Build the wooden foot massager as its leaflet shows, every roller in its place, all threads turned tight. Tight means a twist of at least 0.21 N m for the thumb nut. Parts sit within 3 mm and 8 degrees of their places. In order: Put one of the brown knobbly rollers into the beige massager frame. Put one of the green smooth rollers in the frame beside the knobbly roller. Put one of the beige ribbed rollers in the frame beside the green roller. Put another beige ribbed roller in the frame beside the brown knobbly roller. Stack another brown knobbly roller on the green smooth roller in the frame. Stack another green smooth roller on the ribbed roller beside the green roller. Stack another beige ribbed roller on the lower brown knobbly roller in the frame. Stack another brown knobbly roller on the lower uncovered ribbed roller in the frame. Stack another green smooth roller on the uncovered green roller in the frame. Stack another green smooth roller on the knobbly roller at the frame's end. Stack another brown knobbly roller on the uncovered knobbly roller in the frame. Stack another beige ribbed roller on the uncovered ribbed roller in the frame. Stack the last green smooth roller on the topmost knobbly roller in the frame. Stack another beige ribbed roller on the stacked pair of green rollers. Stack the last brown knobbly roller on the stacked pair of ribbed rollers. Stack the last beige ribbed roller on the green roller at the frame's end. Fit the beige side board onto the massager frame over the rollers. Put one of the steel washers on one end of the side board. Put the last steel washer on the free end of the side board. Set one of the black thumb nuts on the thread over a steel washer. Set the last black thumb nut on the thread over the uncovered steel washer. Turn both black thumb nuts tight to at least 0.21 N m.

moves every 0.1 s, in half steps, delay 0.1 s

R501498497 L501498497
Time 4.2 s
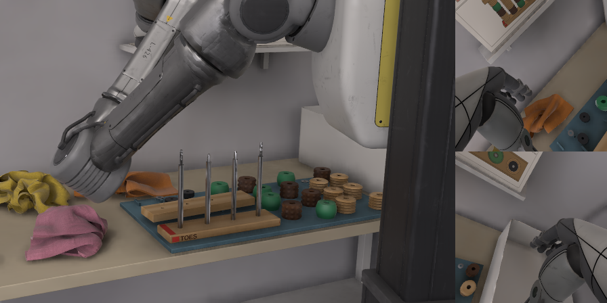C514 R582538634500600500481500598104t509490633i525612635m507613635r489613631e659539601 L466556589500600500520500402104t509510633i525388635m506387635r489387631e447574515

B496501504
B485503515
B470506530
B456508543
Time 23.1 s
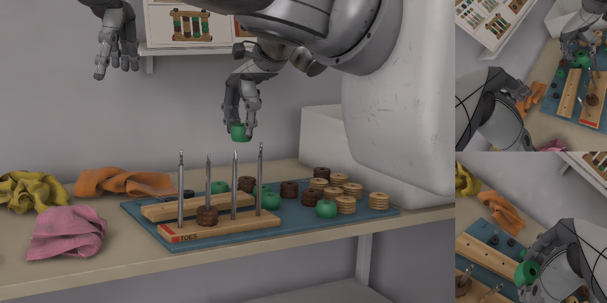C514 R506570570500600500453499588034t515526634i525576635m507577635r489546560e603516582 L454538536500600500480500402104t509510633i525388635m506387635r489387631e425475427

R494506476t499513497i500493498e481502495
Rt499513497
Rt499513497
Rt499513497i499494499
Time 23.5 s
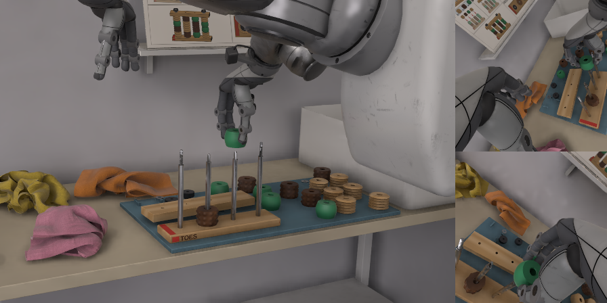C514 R505571565500600500453500588033t515526634i526575635m507577635r489546560e598517581 L454538536500600500480500402104t509510633i525388635m506387635r489387631e425475427

R502508499t499513497
R501526497t499513497
R503536497t499513497
R505532496t499513497
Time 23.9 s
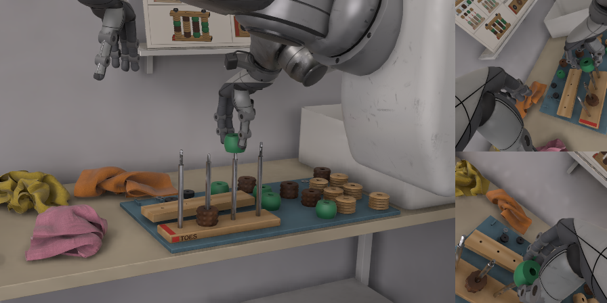C514 R504575565500600500453500588034t515526634i526575635m507577635r489546560e598519581 L454538536500600500480500402104t509510633i525388635m506387635r489387631e425475427

R504540498t499513497
R504566498t499513497e498540490
R504586498t498513497e499548487
R502588499t498513497e501548487
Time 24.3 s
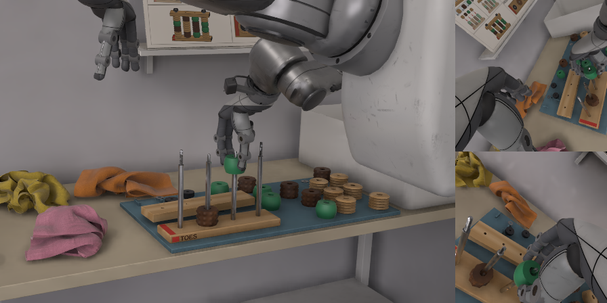C514 R505586565500600500453500588034t515526634i526575635m507577635r489546560e598525579 L454538536500600500480500402104t509510633i525388635m506387635r489387631e425475427

R502566499t498513497
R504532498t498513497
R504504498t498513497
Rt498513497
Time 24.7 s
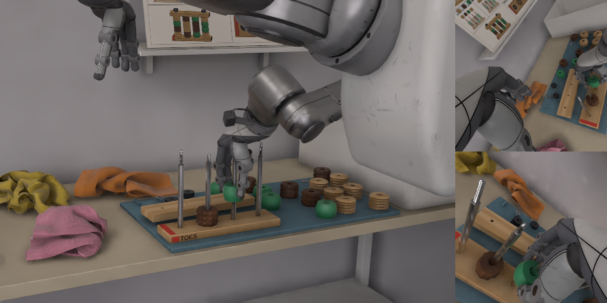C514 R505598565500600500453500588034t515526634i526575635m507577635r489546560e598533577 L454538536500600500480500402104t509510633i525388635m506387635r489387631e425475427

Rt498513497
Rt498513497
Rt499510498i499495499m500494499
Rt499503500i500498500m500498500
R502494499t500499500i500501500m500501500
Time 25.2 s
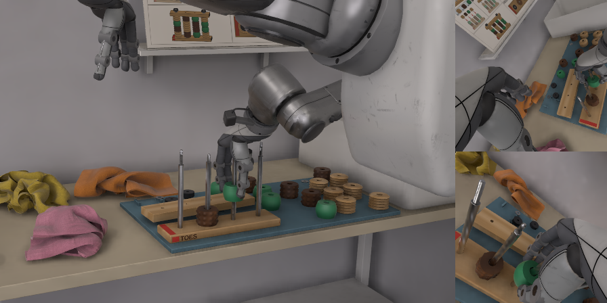C514 R505598565500600500453500588034t515526634i526575635m507577635r489546560e598533577 L454538536500600500480500402104t509510633i525388635m506387635r489387631e425475427

R504458500500498500500
R506420504i500501500
R519398520500494500500t500499500i500501500m500501500e523434523
R533400538500490500500t500498500i500503500m500503500e547422528
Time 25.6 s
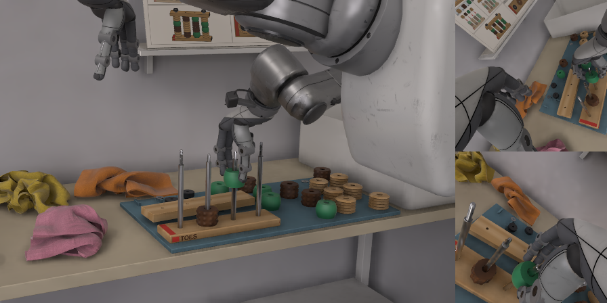C514 R505587565500600500452500588038t514524634i526577635m507578635r489546560e599529579 L454538536500600500480500402104t509510633i525388635m506387635r489387631e425475427

R550412557500486500500t499494500i500507500m500507500r500499503
R560436570500486500500t499492500i499508500m500507500r500498506
R566480579500488500500t499494500m500504500r500497507
R567520582500488500500r500499506
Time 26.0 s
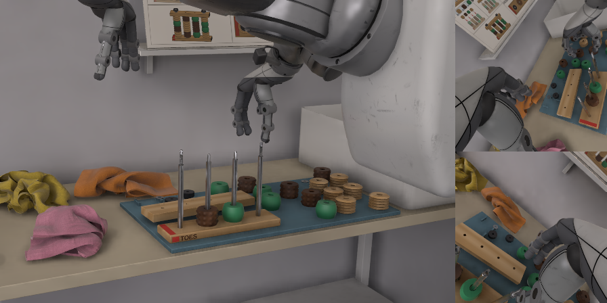C514 R515572578500600500444500583052t513517634i526585635m507586635r489544565e613515584 L455538536500600500480500402104t509510633i525388635m506387635r489387631e425476427

R570546583500488500500r500500505e592508496
R570554583500488500500r500500503e579508493
R568554580500488500500e576510490
R568556580500488500500r500500501e564512488
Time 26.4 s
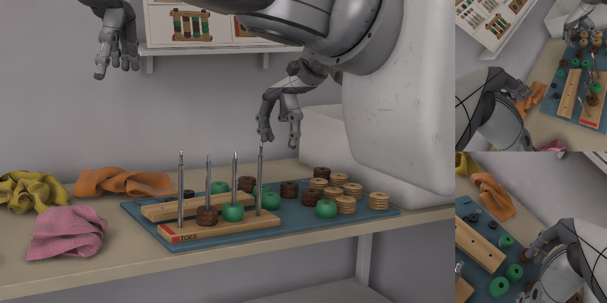C514 R529581595500600500437500578054t513516634i525586635m507586635r489544571e632515584 L454538536500600500480500402104t509510633i525388635m506387635r489387631e425475427

R568554580501488502500e555512487
R569554581501488502500e551508487
R568554580501488502500
R565554577500488500500
